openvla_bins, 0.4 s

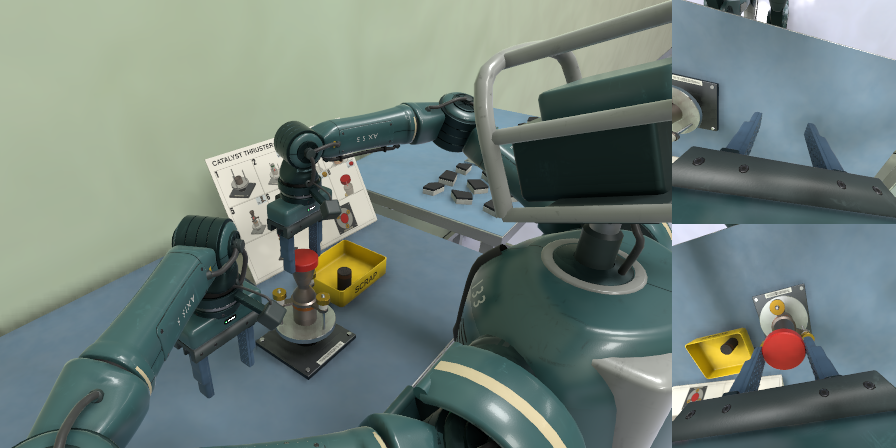R -59 58 842, -1 86 51, -64 39 -66, 54. L -149 202 659, 0 87 50, -64 39 -67, 60. Base. Camera 672, 0 -86 -50

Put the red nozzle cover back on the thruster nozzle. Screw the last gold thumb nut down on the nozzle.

128 128 127 129 128 128 161 128 128 128 128 128 128 139 128 128 128
